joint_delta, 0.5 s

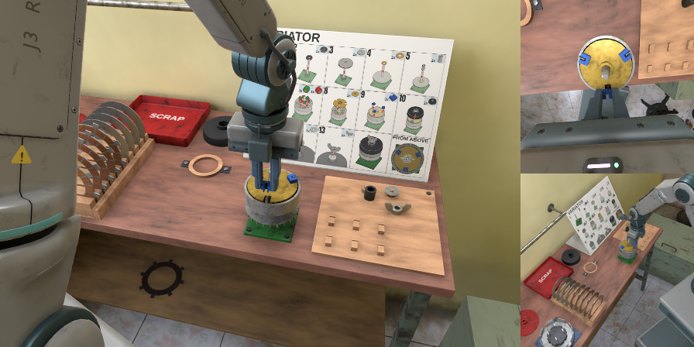R joints -26 29 -19 117 16 36 -24, 496 74 130, 0 0 -100, 34 -94 0, 16. Torso joints 499. Camera 72 -212 578, 63 44 -64, 56 -83 -2

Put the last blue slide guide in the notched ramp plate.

R515515514509512472485492
